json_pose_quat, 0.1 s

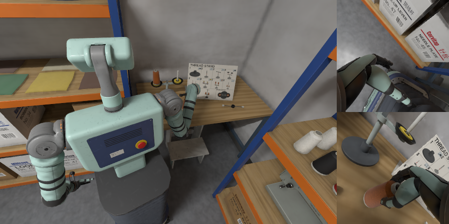R 309 -554 873, 0 0 -100, 88 -48 0, 39, tips 12 12 104, 18 63 105, 3 64 105. L 195 261 505, 6 -90 -43, -42 -42 81, 81, tips 13 10 103, 18 -89 104, 3 -89 105. Base. Camera -426 37 1657, 61 -36 -70, -46 -89 6
{"right": {"position": [0.309, -0.554, 0.873], "rotation": [0.001, 0.859, 0.512, 0.001], "gripper": 0.039, "thumb": [0.012, 0.012, 0.104], "index": [0.018, 0.063, 0.105], "middle": [0.003, 0.064, 0.105]}, "left": {"position": [0.195, 0.261, 0.505], "rotation": [0.514, 0.830, -0.164, 0.141], "gripper": 0.081, "thumb": [0.013, 0.010, 0.103], "index": [0.018, -0.089, 0.104], "middle": [0.003, -0.089, 0.105]}, "base": [0.000, 0.000, 0.000]}

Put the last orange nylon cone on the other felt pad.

{"right": {"position": [0.316, -0.555, 0.920], "rotation": [0.000, 0.846, 0.534, 0.001], "gripper": 0.024, "thumb": [0.013, 0.029, 0.102], "index": [0.018, 0.052, 0.103], "middle": [0.004, 0.056, 0.103]}, "left": {"rotation": [0.514, 0.830, -0.165, 0.141]}}
